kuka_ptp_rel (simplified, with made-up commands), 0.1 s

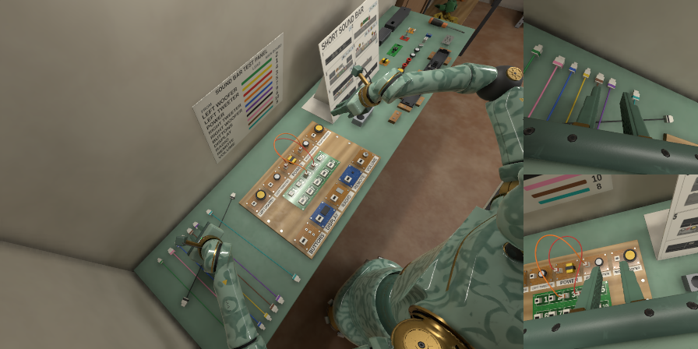R joints 128 41 -102 98 100 -76 73, 666 -181 231, 61 11 -79, 18 -98 0, 26. L joints 70 62 -48 90 69 -67 -115, 689 450 103, 73 8 -68, 28 -94 18, 29. Torso joints 194. Base. Camera 357 392 869, 40 -28 -87, -66 -75 -6

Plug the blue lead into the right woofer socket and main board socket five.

R: PTP_REL {A1 0.05, A2 -0.04, A3 -0.01, A4 0.05, A5 0.01, A6 -0.05, A7 0.09}
L: PTP_REL {A1 -1.64, A2 0.41, A3 -0.11, A4 -2.00, A5 -2.57, A6 5.08, A7 -3.77}
